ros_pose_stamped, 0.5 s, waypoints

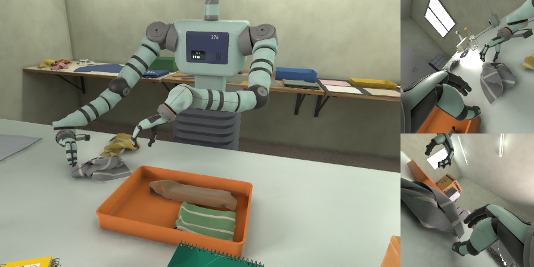R 591 -337 33, 50 45 -74, 54 50 68, 44, tips 13 11 104, 18 67 105, 3 67 105. L 528 -105 112, 4 -22 -97, -76 63 -17, 34, tips 12 -16 104, 18 -63 105, 3 -63 105. Base. Camera 1253 263 470, -90 -22 -37, -25 97 3
right_pose: {position: {x: 0.5909, y: -0.3367, z: 0.0334}, orientation: {x: 0.377, y: 0.853, z: 0.330, w: 0.150}}
right_gripper: {position: 0.0435}
right_thumb: {thumb_x: 0.0125, thumb_y: 0.0111, thumb_z: 0.1043}
right_index: {index_x: 0.0179, index_y: 0.0673, index_z: 0.1054}
right_middle: {middle_x: 0.0031, middle_y: 0.0672, middle_z: 0.1050}
left_pose: {position: {x: 0.5275, y: -0.1053, z: 0.1118}, orientation: {x: 0.418, y: -0.902, z: 0.109, w: 0.028}}
left_gripper: {position: 0.0341}
left_thumb: {thumb_x: 0.0124, thumb_y: -0.0161, thumb_z: 0.1041}
left_index: {index_x: 0.0178, index_y: -0.0628, index_z: 0.1053}
left_middle: {middle_x: 0.0034, middle_y: -0.0628, middle_z: 0.1054}
base: {forward: 0.0000, left: 0.0000, turn_left: 0.000}

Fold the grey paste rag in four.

right_pose: {position: {x: 0.6137, y: -0.3196, z: 0.0324}, orientation: {x: 0.376, y: 0.853, z: 0.329, w: 0.148}}
right_gripper: {position: 0.0438}
right_thumb: {thumb_x: 0.0132, thumb_y: 0.0108, thumb_z: 0.1042}
right_index: {index_x: 0.0179, index_y: 0.0675, index_z: 0.1054}
right_middle: {middle_x: 0.0032, middle_y: 0.0672, middle_z: 0.1050}
left_thumb: {thumb_x: 0.0125, thumb_y: -0.0159, thumb_z: 0.1041}
